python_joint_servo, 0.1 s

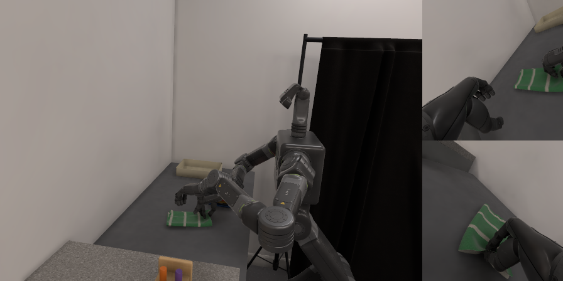R joints 48 32 -87 121 -2 -76 78, 395 -27 21, 23 6 -97, 94 25 24, 0, tips 15 26 123, 20 39 121, 6 41 122, -12 47 122, -28 49 110. L joints 48 75 -51 134 54 -49 34, 413 213 193, 22 -13 -97, -84 48 -26, 52, tips 15 -13 124, 21 -81 125, 4 -81 125, -13 -81 122, -27 -83 109. Torso joints 314. Base. Camera 178 1270 760, 15 -96 -26, -98 -17 6
right.servo_j([0.833, 0.566, -1.524, 2.104, -0.033, -1.333, 1.362])
right.gripper.move(0.000)
right.move_thumb(0.015, 0.026, 0.123)
right.move_index(0.020, 0.039, 0.121)
right.move_middle(0.006, 0.041, 0.122)
right.move_ring(-0.012, 0.047, 0.122)
right.move_little(-0.028, 0.049, 0.110)
left.servo_j([0.833, 1.304, -0.885, 2.334, 0.940, -0.850, 0.587])
left.gripper.move(0.052)
left.move_thumb(0.015, -0.013, 0.124)
left.move_index(0.021, -0.081, 0.125)
left.move_middle(0.004, -0.081, 0.125)
left.move_ring(-0.013, -0.081, 0.122)
left.move_little(-0.027, -0.083, 0.109)
torso.move(0.314)
base.move(0.000, 0.000, 0.000)

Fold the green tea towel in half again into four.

right.servo_j([0.845, 0.568, -1.512, 2.124, -0.015, -1.351, 1.351])
right.move_thumb(0.018, 0.055, 0.112)
right.move_index(0.018, 0.028, 0.115)
right.move_middle(0.005, 0.037, 0.120)
right.move_ring(-0.012, 0.046, 0.122)
left.move_thumb(0.015, -0.014, 0.125)
left.move_little(-0.027, -0.082, 0.109)
base.move(0.000, 0.000, -0.001)
